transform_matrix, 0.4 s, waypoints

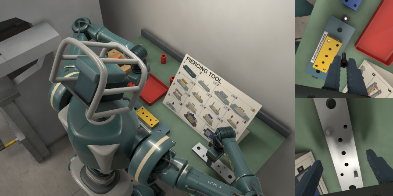R 324 -332 57, 0 -1 -100, -99 13 0, 76. L 328 113 201, -1 1 -100, 99 16 0, 12. Base. Camera -225 -448 1160, 44 41 -80, 66 -75 -2
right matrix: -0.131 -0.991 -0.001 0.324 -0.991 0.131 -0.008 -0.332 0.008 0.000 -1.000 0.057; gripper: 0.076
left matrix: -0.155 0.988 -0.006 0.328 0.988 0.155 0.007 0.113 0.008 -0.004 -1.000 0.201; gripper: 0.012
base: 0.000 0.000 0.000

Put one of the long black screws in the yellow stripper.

right matrix: -0.132 -0.991 -0.001 0.324 -0.991 0.132 -0.008 -0.332 0.008 0.000 -1.000 0.057
left matrix: -0.430 0.903 -0.003 0.275 0.903 0.430 -0.001 0.000 0.001 -0.003 -1.000 0.129; gripper: 0.000
